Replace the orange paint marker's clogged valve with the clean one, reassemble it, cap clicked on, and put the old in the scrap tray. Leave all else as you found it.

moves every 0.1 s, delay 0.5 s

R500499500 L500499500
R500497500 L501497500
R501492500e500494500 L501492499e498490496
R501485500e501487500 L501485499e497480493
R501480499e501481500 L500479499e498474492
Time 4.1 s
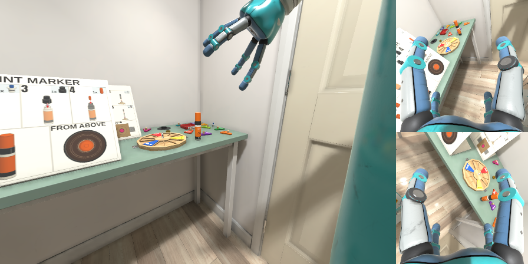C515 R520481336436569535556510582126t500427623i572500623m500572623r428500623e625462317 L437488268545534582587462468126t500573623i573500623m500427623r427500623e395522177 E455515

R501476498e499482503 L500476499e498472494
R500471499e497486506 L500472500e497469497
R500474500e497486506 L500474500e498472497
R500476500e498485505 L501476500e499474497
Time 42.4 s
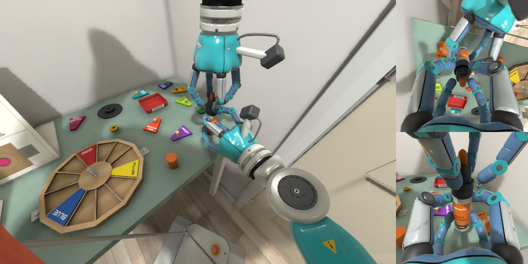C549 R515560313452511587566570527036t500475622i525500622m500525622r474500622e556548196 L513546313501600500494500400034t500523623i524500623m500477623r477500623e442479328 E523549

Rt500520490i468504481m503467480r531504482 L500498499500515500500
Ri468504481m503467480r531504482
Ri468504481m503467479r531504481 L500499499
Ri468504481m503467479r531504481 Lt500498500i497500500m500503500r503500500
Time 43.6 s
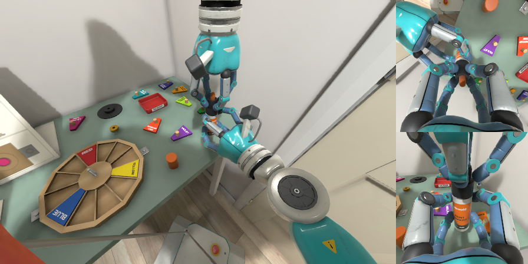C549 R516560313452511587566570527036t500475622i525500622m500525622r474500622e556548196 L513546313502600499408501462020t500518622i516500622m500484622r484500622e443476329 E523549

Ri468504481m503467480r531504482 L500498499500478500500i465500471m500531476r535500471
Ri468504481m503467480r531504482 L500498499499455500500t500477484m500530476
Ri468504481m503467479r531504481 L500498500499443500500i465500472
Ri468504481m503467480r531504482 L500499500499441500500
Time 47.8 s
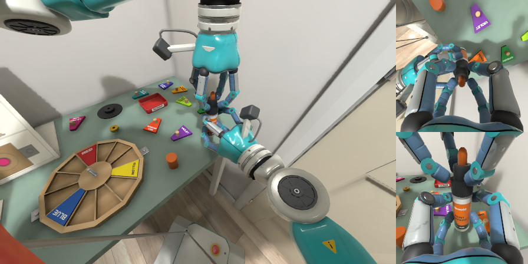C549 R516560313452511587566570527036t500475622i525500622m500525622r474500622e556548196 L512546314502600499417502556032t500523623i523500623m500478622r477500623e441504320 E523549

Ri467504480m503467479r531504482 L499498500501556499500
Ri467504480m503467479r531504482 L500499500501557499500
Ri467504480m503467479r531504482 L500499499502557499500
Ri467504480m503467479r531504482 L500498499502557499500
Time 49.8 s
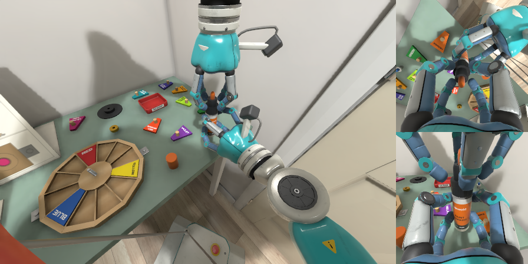C549 R515560313452511587566570527036t500475622i525500622m500525622r474500622e556548196 L513546313502600498545497411035t500524623i524500623m500476623r476500623e441481328 E523549

Ri467504480m503467479r531504482 L500498499501557500500
Ri467504480m503467479r531504482 L500499499501557499500
Ri467504480m503467479r531504482 L500499500501554499500
Ri467504480m503467479r531504482 L500498500501535500500
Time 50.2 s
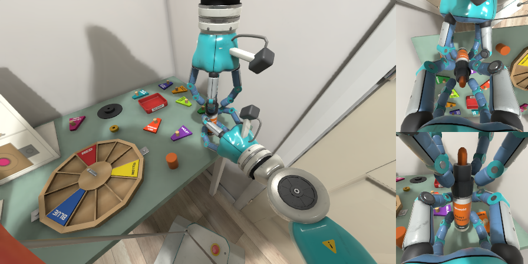C549 R515560313452511587566570527036t500475622i525500622m500525622r474500622e556548196 L512546313502600498463499407035t500524623i524500623m500476623r476500623e442478328 E523549

Ri467504480m503467479r531504482 L500498500501514500500
Ri467504480m503467479r531504482 L499499499500503500500
Ri467504480m503467479r531504482
Ri467504480m503467479r531504482 L500499499t500497500i498500501m500504500r504500500
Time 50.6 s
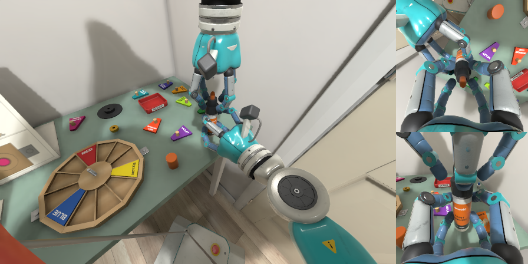C549 R515560313452511587566570527036t500475622i525500622m500525622r474500622e556548196 L513546313502600498407501464035t500524623i524500623m500476623r476500623e443475329 E523549

Ri467504480m503467479r531504482 Lt500489500i489500501m500511500r511500500
Ri467504480m503467479r531504482 Lt500494498i492500497m500509496r510500496
Ri467504480m503467479r531504482 Lt500499500i497500500m500502500r503500500
Ri468504480m503467479r531504482 Lt500497500i496500499m500503500r504500499
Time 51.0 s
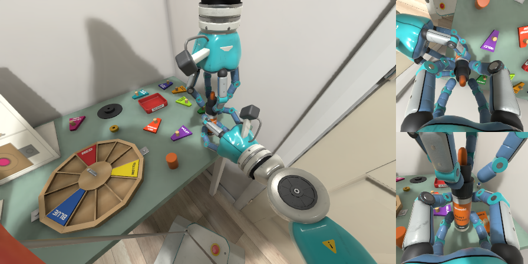C549 R516560313452511587566570527036t500475622i525500622m500525622r474500622e556548196 L512545313502600499403501476035t500524623i524500623m500476623r476500623e443475329 E523549

Ri467504480m503467479r531504482 Lt500490496i486500494m500514494r515500493
Ri467504480m503467479r531504482 Lt500481490i474500484m500526484r526500484
Ri468504481m503467479r531504482 Lt500481489i473500482m500526482r528500481
Ri468504481m503467479r531504482 L500499499500497500500t500483490i474500483m500523484r526500483
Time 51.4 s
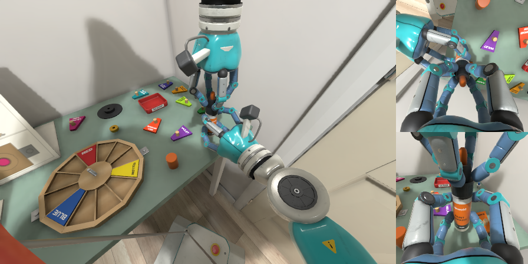C549 R515560313452511587566570527036t500475622i525500622m500525622r474500622e556548196 L513546313502600499403501476020t500518622i516500622m500484622r484500622e443475329 E523549

Ri468504481m503467479r531504482 L500498499500479500500t500484491i475500484m500522486
Ri467504480m503467479r531504481 L500498499499458500500t500485491i478500486r523500486
Ri467504480m503467480r531504482 L500498499499446500500i478500487m500521487r522500486
Ri467504480m503467479r531504481 L499498500499443500500i479500487
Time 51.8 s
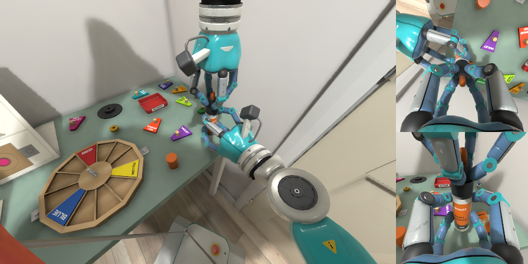C549 R516560313452511587566570527036t500475622i525500622m500525622r474500622e556548196 L513546313502600499403501476015t500515622i515500622m500487622r485500623e443475329 E523549

Ri467504480m503467479r531504482 L500498499499443500500
Ri467504480m503467479r531504481 L500498499498443500500r522500487
Ri467504480m503467480r531504482 L500498499498443501500
Ri467504480m503467480r531504482 L500498499499443501500t500483490i476500485m500523485r524500484
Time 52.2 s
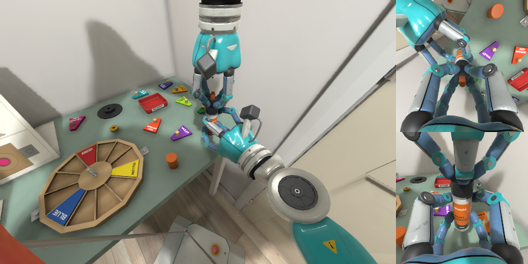C549 R516560313452511587566570528036t500475622i525500622m500525622r474500622e557548196 L513545313502600499427500431015t500515622i514500622m500487622r486500622e443477329 E523549

Ri467504480m503467479r531504481 L500498499499444500500
Ri468504480m503467479r531504481 L500497499499444500500t500482489i475500483m500525483r526500483
Ri468504481m503467480r531504482 L499497499499443500500t500481487i472500480m500527480r528500480
Ri467504481m503467480r531504482 L500497499499443501500t500480486i471500479m500528479r529500479
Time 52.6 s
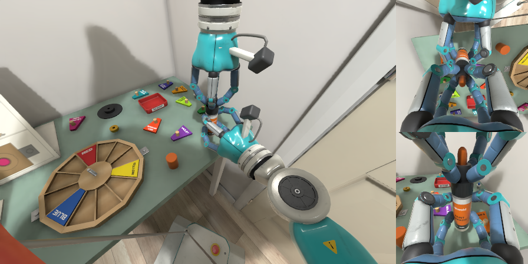C549 R516560313452511587566570528036t500475622i525500622m500525622r474500622e557548196 L512545313502600498503498400015t500515622i514500622m500487622r486500622e442480328 E523549

Ri467504480m503467480r531504482 L500498500499443501500
Ri468504481m503467480r531504482 L500498500499443500500m500529478r529500478
Ri468504481m503467480r531504482 L500497499499443500500t500481488i473500481m500527481r528500481
Ri468504481m503467480r531504482 L500497499499443500500t500480487i471500479m500528479r529500479
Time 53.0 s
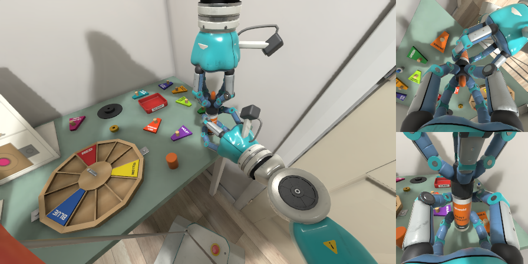C549 R516560313452511587566570528036t500475622i525500621m500525622r474500622e557548196 L512545313502600498576497435014t500514622i514500622m500487622r486500622e441483328 E523549

Ri469504482m503468480r531504482 L500497499499443501500t500479486i470500477m500530477r531500477
Ri469504482m503467480r531504482 L500497499499443501500
Ri467504481m503467480r531504482 L500497499499443501500r530500477
Ri467504481m503467480r531504482 L500497499499443500500
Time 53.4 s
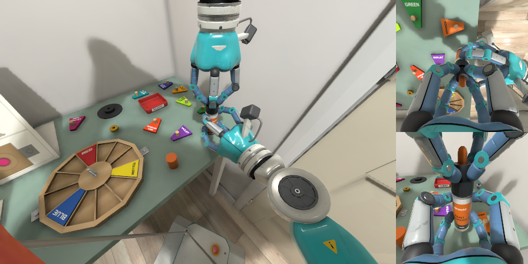C549 R516559313452511587566570528036t500475622i525500622m500525622r474500622e557548196 L512545313503600498599497513014t500514621i514500622m500487622r486500622e440487327 E523549

Ri468504481m503467480r531504482 L500497499499443500500
Ri468504482m503468481r531504482 L500497499499444501500
Ri468504481m503468481r531504482 L500497499499444501500
Ri468504481m503468481r531504482 L500497499499443501500
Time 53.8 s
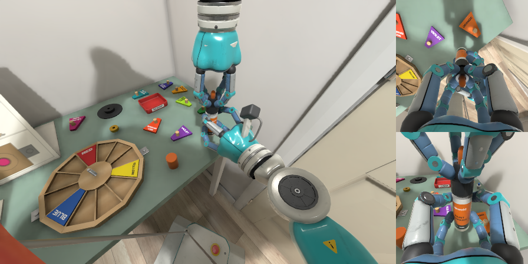C549 R516559313452511587566570528036t500475622i525500622m500525622r474500622e556548196 L512545313502600499557500582014t500514621i514500622m500487621r486500622e440492325 E523549

Ri468504481m503467480r531504482 L499497500499443501500e501517492
Ri468504481m503467480r531504482 L500497500499446500500
Ri467504481m503467480r531504482 L500497499499464500500
Ri468504481m503467480r531504482 L499499499500485500500
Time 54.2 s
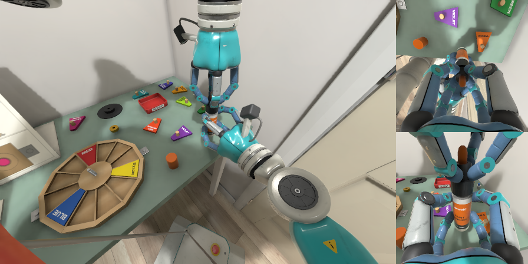C549 R515559313452511587566570528036t500475622i525500622m500525622r474500622e556548196 L513545313502600499477501597014t500514621i514500622m500487621r486500622e440497323 E523549

Ri467504480m503466479r531504482 Lt500480487i472500480m500528480r528500480
Ri468504481m503467480r531504482 Lt500485492i479500487m500521487r522500487
Ri468504481m503467480r531504482 L500498499
Ri468504481m503467480r531504482 L500492499t500485491m500522486
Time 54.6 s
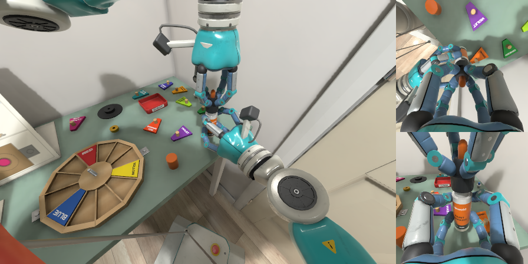C549 R515560313452511587566570527036t500475622i525500622m500525622r474500622e557548196 L513544313502600499419503558014t500514621i514500622m500487621r486500622e441503321 E523549

Ri467504480m503467479r531504482 L500484500m500521486
Ri467504480m503467479r531504482 L500481505
Ri467504480m503467479r531504482 L500484513500500501500
Ri468504481m503467480r531504482 L500500528
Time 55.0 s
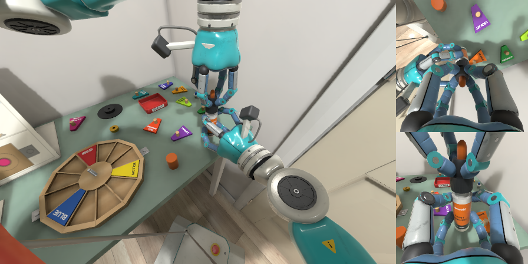C549 R515560313452511587566570527036t500475622i525500622m500525622r474500622e557548196 L512544313502600499417502556015t500515622i514500622m500487622r486500622e441503320 E523549

Ri468504481m503467480r531504482 L501518542500500501500t500485491i480500488m500520487r521500487
Ri468504481m503467480r531504482 L497532546
Ri467504480m503466479r531504482 L493540543t500484491i478500487m500522486r523500486
Ri467504480m503466479r531504482 L483547527501500501500t500482489i475500484m500525483r526500483
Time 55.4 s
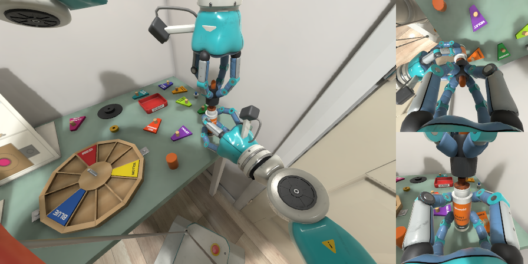C549 R515560313452511587566570527036t500475622i525500622m500525622r474500622e557548196 L513538316502600499417502556015t500515622i514500622m500487622r486500622e441500322 E523549

Ri467504480m503467479r531504482 L474550510t500480487i473500481m500527480r528500480
Ri467504480m503467480r531504482 L475545499t500481487m500526481r527500481
Ri468504481m503467480r531504482 L482537495501500500500t500486492i480500488m500520488r521500488
Ri468504481m503467480r531504482 L491526495
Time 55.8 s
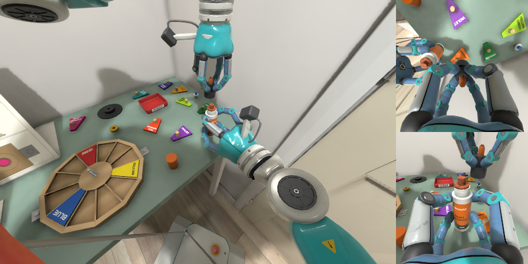C549 R515560313452511587566570527036t500475622i525500622m500525622r474500622e556548196 L511550334501600499417501556015t500515622i514500622m500487622r486500622e440501322 E523549

Ri468504481m503467480r531504482 L497517497t500485491i479500487m500521487r521500487
Ri468504481m503467480r531504482 L500508499
Ri468504481m503467480r531504482
Ri468504480m503467480r531504482
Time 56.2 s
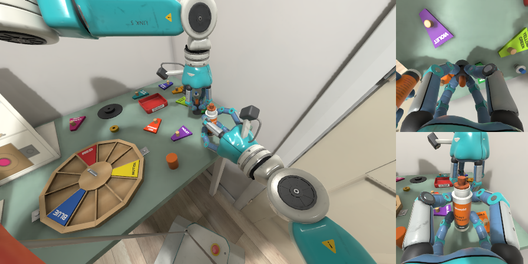C549 R516560313452511587566570527036t500475622i525500622m500525622r474500622e557548196 L502570336500600500417500556014t500514622i514500622m500487622r486500622e433508318 E523549

Ri467504480m503467479r531504482
Ri468504481m503467480r531504482 L500499499
Ri467504480m503466479r531504482 L500500499
Ri468504481m503467480r531504482 L500502499
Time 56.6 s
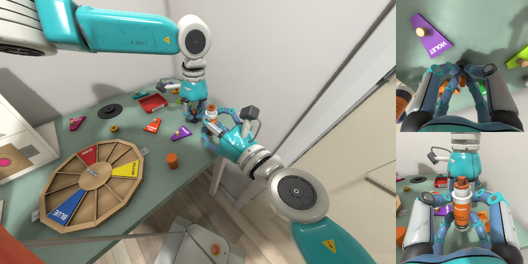C549 R515560313452511587566570527036t500475622i525500622m500525622r474500622e557548196 L502575336500600500417500556015t500514622i514500622m500487622r486500622e433510316 E523549

Ri468504481m503467480r531504482 L500503500
Ri468504481m503467480r531504482 L500503500
Ri468504481m503467480r531504482 L500502499
Ri468504481m503467480r531504482 L500502499
Ri468504481m503467480r531504482 L500499499t500482489i475500484m499525483r526500483
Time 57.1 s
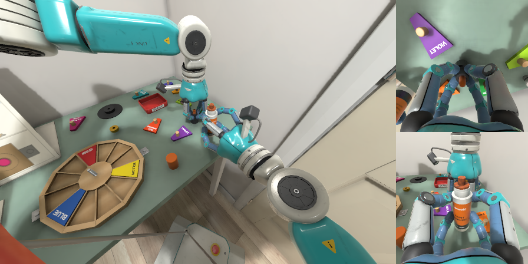C549 R515560313452511587566570527036t500475622i525500622m500525622r474500622e557548196 L502575335500600500417500556015t500514622i514500622m500487622r486500622e433511316 E523549

Ri468504481m503467480r531504482 Lm499525483
Ri467504480m503467479r531504482 Lm499525483
Ri468504481m503467480r531504482 Lm499525483
Ri468504481m503467480r531504482
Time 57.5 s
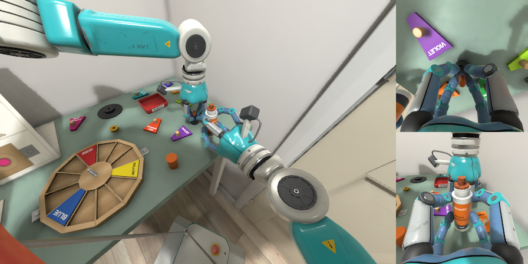C549 R516560313452511587566570527036t500475622i525500622m500525622r474500622e557548197 L502577336500600500417500556015t500514622i514500622m500487622r486500622e433511316 E523549

Ri468504481m503467480r531504482
Ri468504481m503467480r531504482 Lt500489494i484500491m500516491r516500491
Ri467504480m503467479r531504482 Lt500498499i497500499m500503499r503500499
Ri468504481m503467480r531504482 Lt500501500i501500500m500499500r499500500
Ri467504480m503467479r531504482 Lt500502500i502500500m500498500r498500500
Ri468504481m503467480r531504482 Lt500503500i503500500m500497500r497500500
Ri468504481m503467480r531504482 Lt500505500i506500500m500494500r494500500
Ri467504480m503467479r531504482 Lt500506500i507500500m500493500r493500500
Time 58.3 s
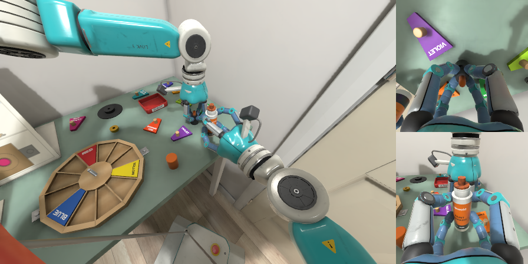C549 R516560313452511587566570527036t500475622i525500622m500525622r474500622e557548196 L502576335500600500417500556016t500516622i515500622m500486622r485500622e433511316 E523549

Ri468504481m503467480r531504482 Lt500504501i506500501m500494501r494500501
Ri467504480m503467479r531504482 Lt500503501
Ri468504481m503467480r531504482 Lm500498501
Ri467504481m503467480r531504482 L500495500
Ri468504481m503467480r531504482 L500487500
